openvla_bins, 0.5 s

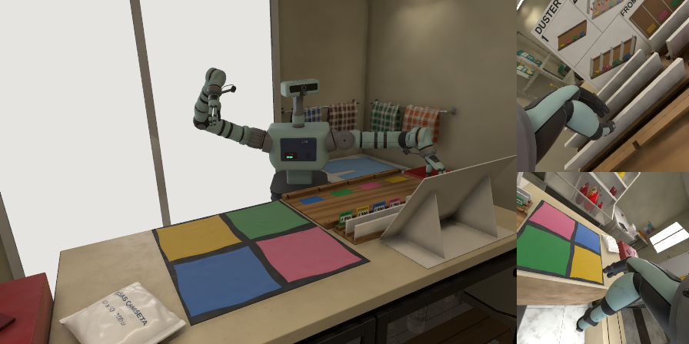R -180 -217 1487, 5 95 31, -15 31 -94, 81, tips 13 -10 103, 18 89 104, 3 90 105. L 711 47 1407, 4 95 31, -43 -26 86, 16, tips 13 -27 103, 18 -55 104, 4 -57 105. Base. Camera 589, -5 -95 -31

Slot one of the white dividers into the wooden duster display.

128 128 128 128 128 128 255 128 128 128 128 128 128 128 128 128 129 147 134 128 128 128 69 128 137 131 128 123 129 128 127 130 128 128 128
